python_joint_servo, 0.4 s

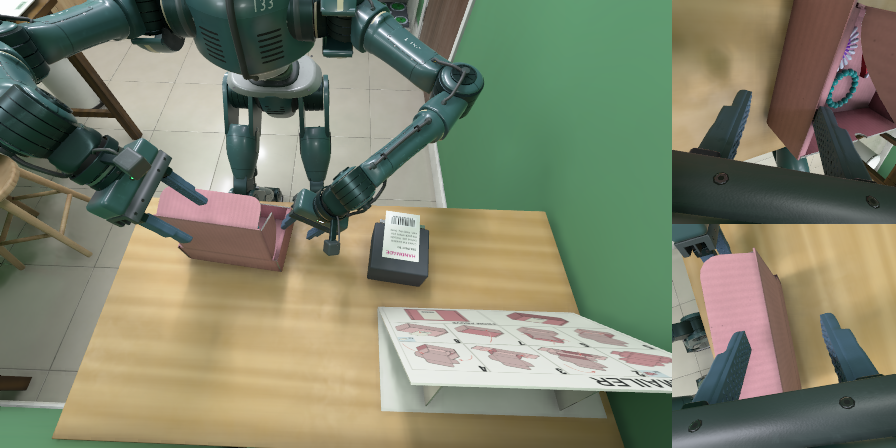R joints 103 20 -87 68 116 -77 -35, 559 -11 243, 6 49 -87, 99 -11 0, 60. L joints 82 49 -89 94 111 -65 33, 479 137 61, -4 -54 -84, -9 -84 54, 54. Torso joints 266. Base. Camera 793 225 670, -48 -1 -88, -3 100 1
right.servo_j([1.800, 0.356, -1.519, 1.181, 2.017, -1.350, -0.618])
right.gripper.move(0.060)
left.servo_j([1.433, 0.853, -1.558, 1.647, 1.940, -1.136, 0.568])
left.gripper.move(0.054)
torso.move(0.266)
base.move(0.000, 0.000, 0.000)

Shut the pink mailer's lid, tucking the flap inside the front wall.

right.servo_j([1.773, 0.434, -1.548, 1.381, 1.982, -1.260, -0.520])
left.servo_j([1.430, 0.833, -1.588, 1.643, 1.892, -1.130, 0.598])
left.gripper.move(0.050)
torso.move(0.265)
